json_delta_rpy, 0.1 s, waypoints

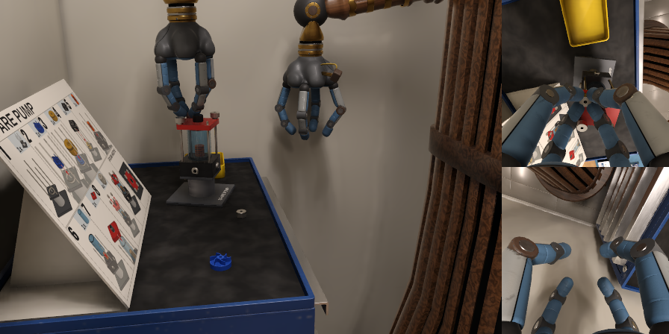R 203 -332 104, 0 0 -100, 89 -45 0, 66, tips 0 -43 179, 42 0 179, 0 42 179, -42 0 179. L 499 -217 189, -1 0 -100, -84 -54 1, 13, tips 0 16 178, 16 0 179, -1 -17 179, -17 0 179. Base. Camera 490 804 382, -11 -94 -31, -99 13 -2

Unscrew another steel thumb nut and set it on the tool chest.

{"right": {"position": {"x": -0.4, "y": 0.1, "z": -0.2}, "rotation": {"roll": -0.2, "pitch": -0.4, "yaw": -0.5}, "index": {"index_x": 0.7, "index_y": 0.0, "index_z": 0.6}, "middle": {"middle_x": 0.0, "middle_y": 0.7, "middle_z": 0.6}, "ring": {"ring_x": -0.7, "ring_y": 0.0, "ring_z": 0.6}}, "left": {"position": {"x": -0.2, "y": -0.6, "z": 0.1}, "rotation": {"roll": 0.0, "pitch": -0.7, "yaw": 37.7}, "grip": 0.01, "thumb": {"thumb_x": 0.0, "thumb_y": 0.0, "thumb_z": -1.0}, "index": {"index_x": 0.0, "index_y": -1.0, "index_z": 0.0}, "middle": {"middle_x": 0.0, "middle_y": -1.0, "middle_z": 0.0}, "ring": {"ring_x": 0.9, "ring_y": 0.1, "ring_z": 0.0}}, "base": {"forward": 0.0, "left": 0.5, "turn_left": 0.0}}
